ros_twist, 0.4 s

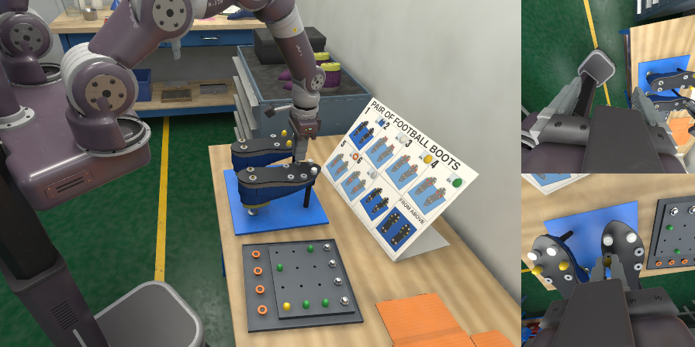R 499 -304 194, 0 0 -100, -57 -82 0, 14. L 370 138 391, 0 0 -100, 57 -82 0, 94. Base. Camera -140 -749 724, 58 53 -62, 69 -72 3

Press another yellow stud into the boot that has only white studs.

right_twist: {linear: {x: -0.002, y: -0.001, z: -0.031}, angular: {x: 0.00, y: 0.00, z: 0.00}}
right_gripper: {position: 0.000}
left_twist: {linear: {x: 0.000, y: 0.000, z: 0.000}, angular: {x: 0.00, y: 0.00, z: 0.00}}
left_gripper: {position: 0.094}
cmd_vel: {linear: {x: 0.000, y: 0.000}, angular: {z: 0.000}}
